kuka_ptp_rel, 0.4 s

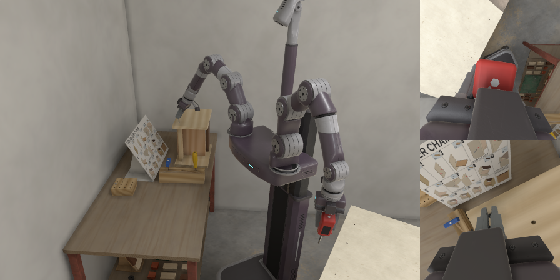R joints 79 30 25 85 47 20 -74, 211 -691 1101, 32 -36 -87, -73 -68 1, 8. L joints 84 -2 41 109 0 31 -34, 89 480 1106, 0 0 -100, 77 -64 0, 46. Torso joints 859. Base. Camera 851 1135 1908, -38 -81 -45, -90 43 0

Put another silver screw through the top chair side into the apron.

R: PTP_REL {A1 -0.01, A2 0.85, A3 0.85, A4 -0.91, A5 1.08, A6 -0.47, A7 -1.16}
R: GRIP(0.0)
L: PTP_REL {A1 -0.01, A2 -0.05, A3 0.00, A4 0.05, A5 0.00, A6 -0.02, A7 0.01}
L: GRIP(35.8)
